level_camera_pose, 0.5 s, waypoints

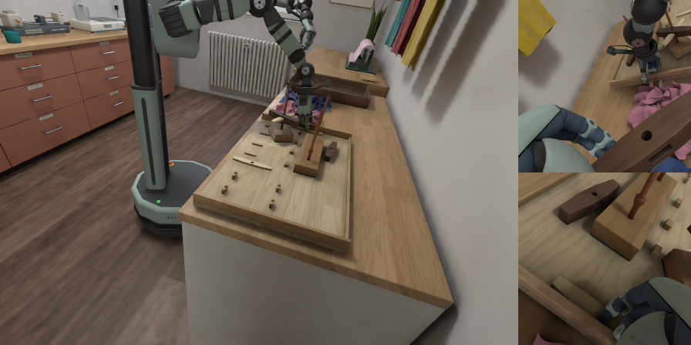R 261 417 999, 40 89 21, -32 35 -88, 27, tips 13 12 105, 13 67 105, 6 36 63, -8 34 56. L 234 182 1363, -16 98 -11, -53 0 85, 18, tips 12 -23 105, 19 -54 106, 6 -54 105, -9 -36 47. Base. Camera 1255, 7 57 82, 99 -12 0
R565604500540589521468535412027t500500500i500500500m500500500r500500500 L558545591484598489447500585018t500500500i500500500m500500500r500500500 B500500500

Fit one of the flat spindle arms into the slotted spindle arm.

R559605501540589521469535412027m500501499r500500499 L558545591484598489447500585003t504471488i498517494m499513494
